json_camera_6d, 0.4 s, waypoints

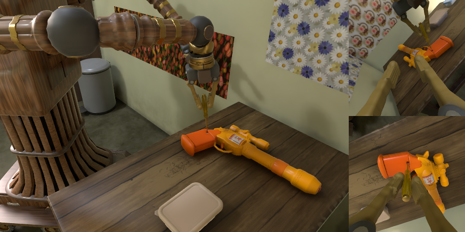R 90 -38 724, 13 84 53, 99 -14 -3, 12. L 101 -190 854, 29 71 -63, -89 44 8, 28. Camera 521, -1 -83 -55
{"right": {"position": [0.090, -0.038, 0.724], "rotation": [-0.049, -0.528, 0.848, 0.990, -0.136, -0.027], "gripper": 0.012}, "left": {"position": [0.101, -0.190, 0.854], "rotation": [-0.339, -0.543, -0.768, -0.894, 0.441, 0.083], "gripper": 0.028}}

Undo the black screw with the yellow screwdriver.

{"right": {"position": [0.092, -0.038, 0.724], "rotation": [-0.562, -0.375, 0.737, 0.815, -0.402, 0.418], "gripper": 0.000}, "left": {"position": [0.101, -0.189, 0.854], "rotation": [-0.339, -0.543, -0.768, -0.894, 0.441, 0.083], "gripper": 0.028}}
